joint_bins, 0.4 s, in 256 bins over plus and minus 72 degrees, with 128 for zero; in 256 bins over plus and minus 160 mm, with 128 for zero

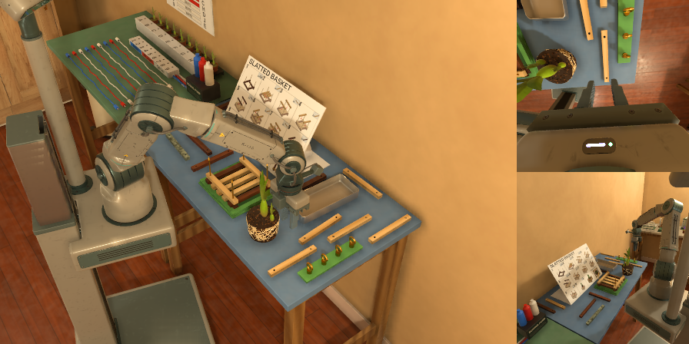R joints 70 32 46 103 -27 56 -30, 464 -287 181, 0 0 -100, 30 -96 0, 30. Torso joints 511. Base. Camera 54 -1263 1298, 24 71 -66, 94 -33 -2

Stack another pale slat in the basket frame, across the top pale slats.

127 130 126 129 126 125 129 70 128 128 128 128
